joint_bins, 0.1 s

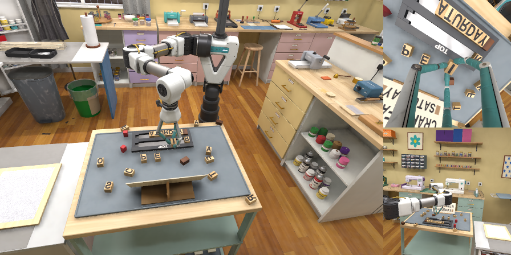R joints 99 36 -88 89 96 -97 -54, 651 -185 73, -7 0 -100, -30 95 2, 25, tips 0 -5 199, 23 13 199, -22 12 200. Torso joints 290. Base. Camera 1327 -64 721, -78 -4 -63, -10 99 6

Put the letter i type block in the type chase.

126 131 128 137 130 129 136 15 128 128 128 128 128 128 128 128 128 129 128 128 128
